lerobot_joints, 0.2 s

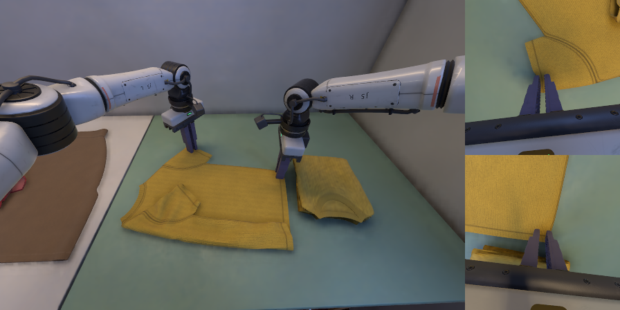R joints 106 21 -123 81 -69 67 -35, 525 -127 815, 0 0 -100, 100 -6 0, 13. L joints 91 15 -103 44 -80 81 -96, 626 177 815, 1 0 -100, -82 57 -1, 10. Torso joints 289. Base. Head 3 45. Camera 150 4 1261, 71 4 -71, 5 -100 0
{"right_j1.pos": 106.0, "right_j2.pos": 20.5, "right_j3.pos": -122.8, "right_j4.pos": 80.8, "right_j5.pos": -69.3, "right_j6.pos": 66.8, "right_j7.pos": -34.9, "right_grip.pos": 11, "left_j1.pos": 90.8, "left_j2.pos": 15.1, "left_j3.pos": -103.1, "left_j4.pos": 44.5, "left_j5.pos": -80.0, "left_j6.pos": 81.2, "left_j7.pos": -96.0, "left_grip.pos": 8, "t1.pos": 289.2, "forward.pos": 0.0, "left.pos": 0.0, "turn_left.pos": 0.0, "pan.pos": 3.0, "tilt.pos": 45.1}

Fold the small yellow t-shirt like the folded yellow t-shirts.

{"right_j1.pos": 105.8, "right_j2.pos": 20.6, "right_j3.pos": -123.0, "right_j4.pos": 81.0, "right_j5.pos": -69.4, "right_j6.pos": 66.6, "right_j7.pos": -34.8, "right_grip.pos": 5, "left_j1.pos": 90.6, "left_j2.pos": 15.5, "left_j3.pos": -103.3, "left_j4.pos": 44.9, "left_j5.pos": -80.1, "left_j6.pos": 81.0, "left_j7.pos": -96.0, "left_grip.pos": 6, "t1.pos": 288.9, "forward.pos": -0.3, "left.pos": 0.1, "turn_left.pos": 0.0, "pan.pos": 3.0, "tilt.pos": 45.2}
